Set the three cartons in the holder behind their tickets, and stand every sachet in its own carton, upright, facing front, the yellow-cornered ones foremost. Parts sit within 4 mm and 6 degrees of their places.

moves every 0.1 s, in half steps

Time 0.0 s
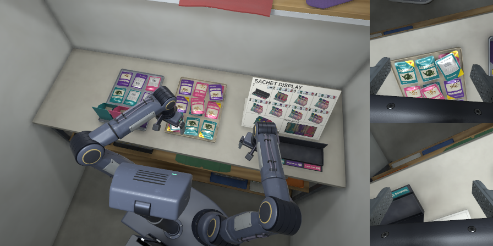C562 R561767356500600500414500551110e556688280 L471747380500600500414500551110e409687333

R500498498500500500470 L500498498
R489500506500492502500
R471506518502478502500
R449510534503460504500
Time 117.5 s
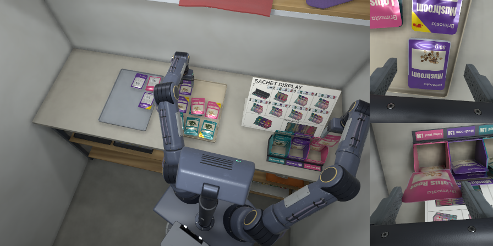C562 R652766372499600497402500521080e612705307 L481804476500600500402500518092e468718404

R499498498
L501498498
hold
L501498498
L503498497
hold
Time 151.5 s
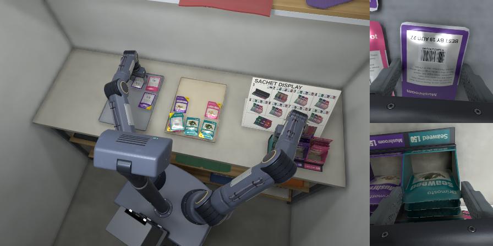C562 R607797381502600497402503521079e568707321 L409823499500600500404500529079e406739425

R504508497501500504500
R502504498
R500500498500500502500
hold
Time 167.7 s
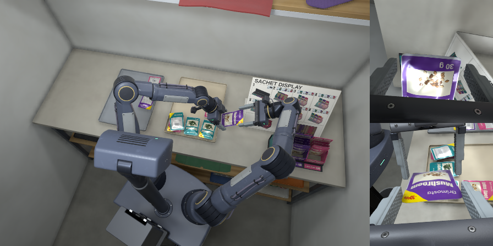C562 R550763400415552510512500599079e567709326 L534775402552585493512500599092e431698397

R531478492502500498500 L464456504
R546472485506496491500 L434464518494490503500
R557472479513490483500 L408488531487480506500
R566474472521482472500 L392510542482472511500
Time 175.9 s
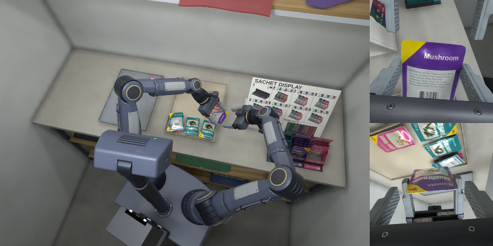C562 R536773404439571535450500413089e571706308 L530779407561571465450500413079e433699398

R476524513
R483516509
R489510504500500500488
R494504499
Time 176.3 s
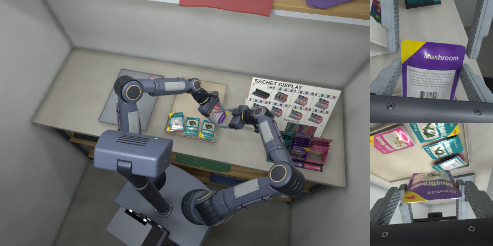C562 R534776406439571535450500413089e572707311 L530779407561571465450500413079e433699398

hold
R498500498
L498498498500500500513
hold
L498498498
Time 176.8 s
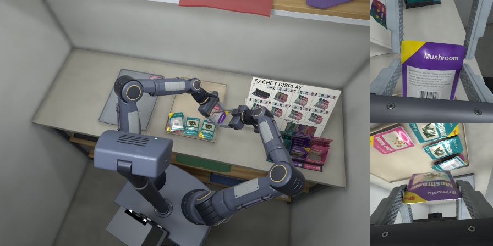C562 R533776406439571535450500413080e572707311 L530779407561571465450500413085e433699398

hold
R502494498 L496496501
R514480489 L479478510
R531464480498502500500 L456460524502502500500
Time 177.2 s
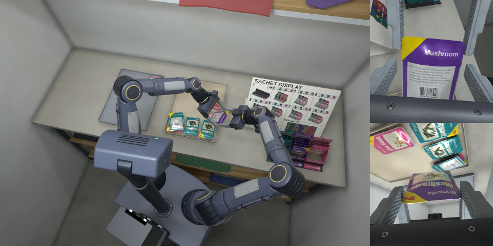C562 R535775405439571535450500413080e571707310 L529778408561571465450500413092e431698398

R550452471491508497500 L429470545511510502500
R567448465485514495500 L406494566521520506500
R582452461478520492500 L396516576526528509500
R592456459472526491500 L394528578530532509500
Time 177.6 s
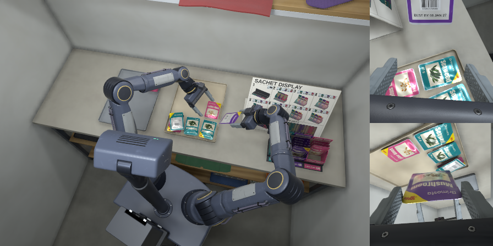C562 R549764398445577533442493419079e567701303 L510775421553578467439509422092e424697396

R598464456468532490500 L394536578530532509500e475514517
R602470455466534490500 L395538580530534511500e477516520
R604476455467536488500 L395540580529536513500
R606484454467540486500 L397540580529536513500
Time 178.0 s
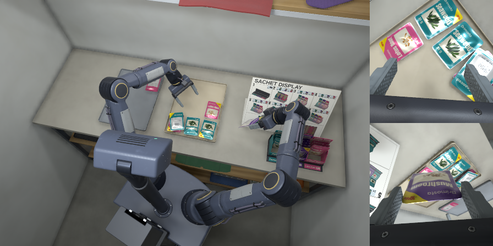C562 R571758389459587526423482439079e564699302 L488783439540588474420519443092e419699399

R609490452467542484500 L393542583529538513500
R605496452469542483500 L397538580525538514500
R609504452470544483500 L395538582525538516500
R607510452472544483500 L395538580523538516500
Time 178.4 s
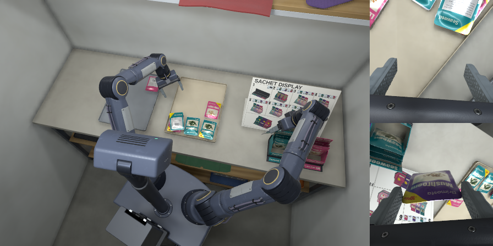C562 R594757379476596515406481471079e565700305 L466792457525595482406519471092e416704404

R609520452474546482500e522522522 L393538583524538518500
R606526454476546480500e524526522 L395536584522538518500
R596530458480540481500 L401534579519538517500
R583530463483534483500 L406532574517536517500
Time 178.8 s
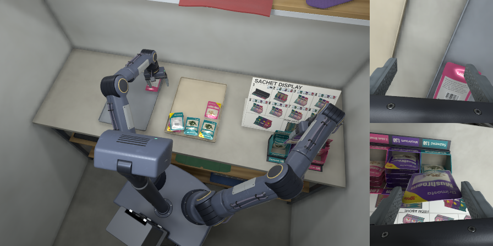C562 R617762369492600503401492505079e569704309 L443800474509599492400509502092e414711410

R564526470487528486500 L422524561515530514500
R545520480492520489500 L443518545512522510500
R524512487 L468510524507512507500
R507504495498504498500
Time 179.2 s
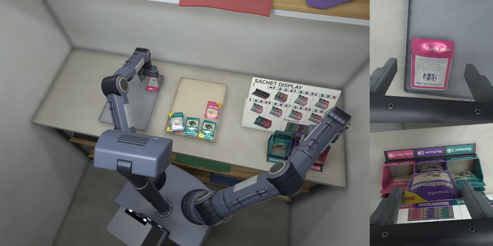C562 R627766365499600497402500521079e571707312 L430805485500600500402500519092e413716414

L500498500
hold
R500500498 L501502504500500500494
R501514504 L505520538
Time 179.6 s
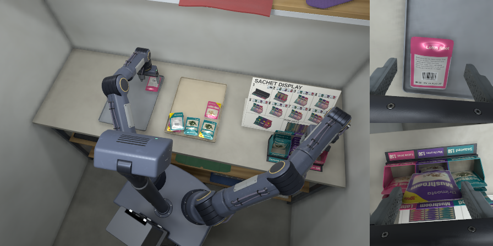C562 R627767365499600496402500522079e572707312 L430805485500600500402500519092e413717415

R502530510 L509542570
R501546508498500500500 L508558568
R500558502 L505560548
R497568496 L500544522
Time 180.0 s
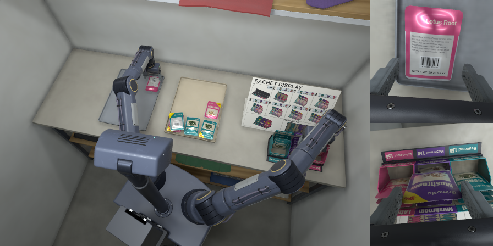C562 R628776367499600495402500522079e573710313 L432816499500600499402500519086e418734425

R497574496 L499532504
R499570496 L498520498
R500560498 L500512498
R500546498 L502504498
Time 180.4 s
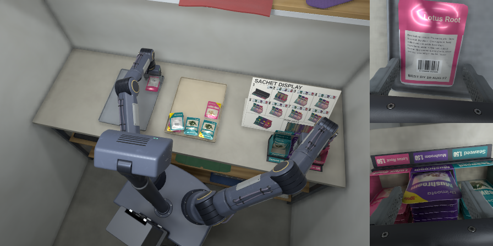C562 R628791366499600495402500522080e576713314 L432821499500600500402500519086e419737426

R500534498 L504500497
R500522498 L502500498
R498516498 L500502498
R498510498 L500506498
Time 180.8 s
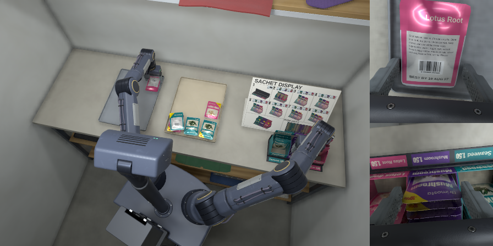C562 R628797366499600496402500522080e577714314 L433822499500600500402500519086e419737426

R498508498 L500506498
L500504498
L500502498
hold
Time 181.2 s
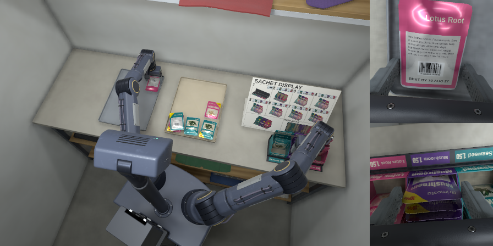C562 R628798366499600496402500522080e577715314 L433823499500600500402500519086e419738427

L500500498500500500488
hold
hold
hold
hold
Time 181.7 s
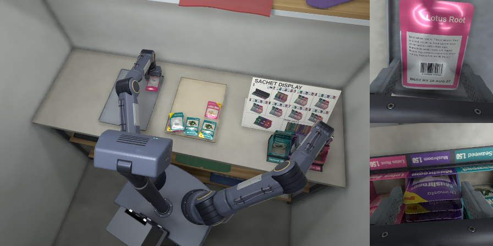C562 R628798366499600496402500522079e577715314 L433823499500600500402500519080e419738427

hold
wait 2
R500502498500500500503 L500472498
L501444496
R500500498 L512414486500496498500
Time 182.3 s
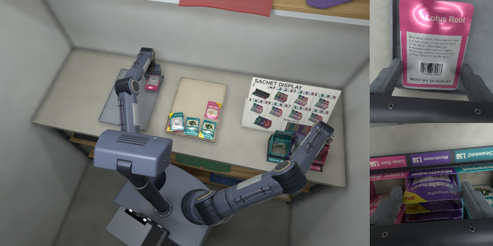C562 R628798366499600496402500522083e577715314 L433818499500600500402500519079e419735425

R500494498 L527402469495490495500
R498476498 L550410442488480492500e499442472
R498458498 L571434420484474491500
R494438499500498500500 L585452407482470489500
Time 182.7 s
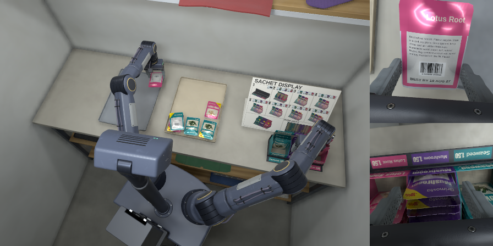C562 R628794366499600496402500522082e576713314 L443800489505600494400506506079e419722419

R482426501503494504507 L594464402481466487500
R441432513508478511500 L597472399479464486500
R403448526515462518500 L596478401479464486500
R378460534520452521500 L596484403477464486500
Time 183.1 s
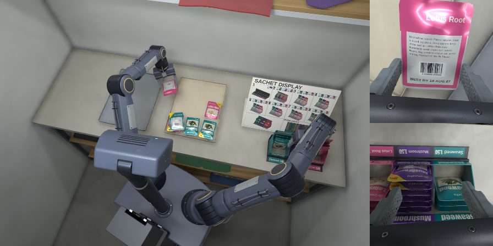C562 R616781370492600501400492506085e571706310 L463794468518597483403514479079e420711411

R369468540525448524500e484478466 L598486403477462486500
R364474545529446525500 L600486402475462486500
R364476547531446525500 L600486401475462486500
R365478553535448522500 L600488402475464486500
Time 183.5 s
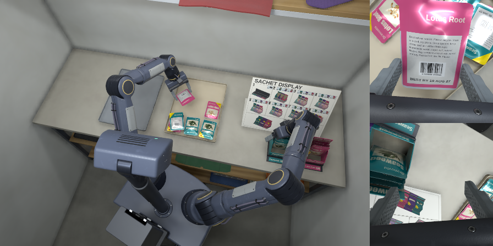C562 R588775379473595514409479465089e568702303 L485791447533591473415516450079e422705406

R368482555538450521500 L599490405473464487500
R370482556542454519500 L599490407473464487500
R372482558544456518500 L599490409474464489500e513496494
R377484559544458516500 L595488409472466489500
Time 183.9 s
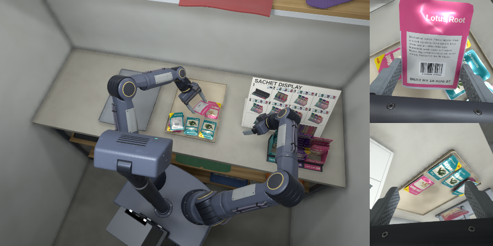C562 R560771391453584527431484430089e568702302 L506789427548581467433511427079e426702403

R392488554541464515500 L587490419474470489500
R409490545535472512500 L573492432478474490500
R435492532526482508500 L554494450482480493500
R465494519515490505500 L527496471
